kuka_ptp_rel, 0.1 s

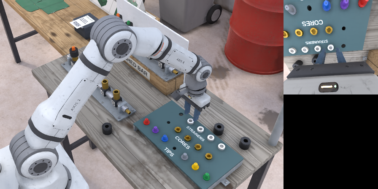R joints 5 38 95 0 48 -9, 627 -52 84, -1 1 -100, -6 100 1, 34. Torso joints 517. Base. Camera -29 -668 1048, 41 59 -70, 82 -58 -1

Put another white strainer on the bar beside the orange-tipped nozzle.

PTP_REL {A1 0.04, A2 0.79, A3 0.13, A4 0.01, A5 -0.95, A6 -0.05}
